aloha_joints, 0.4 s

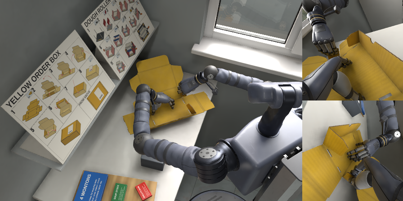R joints 54 30 -57 92 63 -60 -51, 606 -64 56, 49 -7 -87, 1 100 -7, 0, tips 12 39 124, 20 52 126, 4 50 123, -13 47 122, -27 49 109. L joints 61 24 -60 64 94 -76 -70, 588 87 14, 2 -2 -100, 14 99 -2, 96, tips 17 13 122, 21 -106 124, 4 -111 124, -13 -107 122, -28 -104 102. Torso joints 695. Base. Camera -261 660 1286, 56 -33 -76, -51 -86 0
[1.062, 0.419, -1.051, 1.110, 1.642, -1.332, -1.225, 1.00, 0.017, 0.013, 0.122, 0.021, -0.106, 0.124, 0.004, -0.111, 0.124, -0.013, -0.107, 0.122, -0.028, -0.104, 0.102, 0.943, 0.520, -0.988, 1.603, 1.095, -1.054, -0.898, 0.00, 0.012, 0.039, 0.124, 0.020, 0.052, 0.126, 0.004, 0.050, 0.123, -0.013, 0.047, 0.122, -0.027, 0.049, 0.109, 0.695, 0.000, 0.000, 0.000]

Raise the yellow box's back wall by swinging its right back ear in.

[1.051, 0.399, -1.078, 1.057, 1.615, -1.330, -1.241, 0.95, 0.018, 0.008, 0.123, 0.022, -0.106, 0.124, 0.004, -0.086, 0.128, -0.013, -0.107, 0.122, -0.028, -0.104, 0.102, 0.915, 0.528, -1.002, 1.635, 1.053, -1.038, -0.867, 0.00, 0.020, 0.073, 0.107, 0.019, 0.030, 0.116, 0.004, 0.046, 0.121, -0.012, 0.042, 0.120, -0.027, 0.049, 0.109, 0.694, 0.000, 0.000, 0.000]
